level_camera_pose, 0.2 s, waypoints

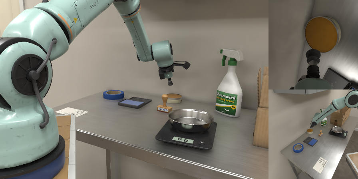R 177 227 1047, 28 84 47, 3 48 -88, 40. Camera 321, 0 24 97, 100 0 0
R544557512528584547503548412040

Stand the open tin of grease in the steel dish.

hold
